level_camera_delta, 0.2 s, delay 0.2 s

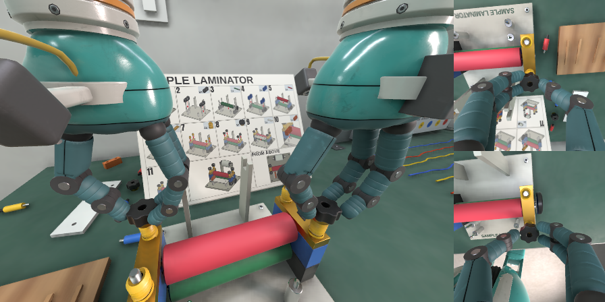R 107 122 126, 0 100 0, 96 0 27, 26, tips 0 -23 145, 12 19 146, -12 20 146. L -90 125 122, -1 100 1, -98 -1 -18, 19, tips 0 21 145, 12 -15 146, -12 -15 146. Base. Head 0 26. Camera 266, 0 44 90, 100 0 0

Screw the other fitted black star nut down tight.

R500500500500475500509t500497500i500507500m500505500 L499499498500500500491t500501500i500499500m500499500 B500500500 E500500
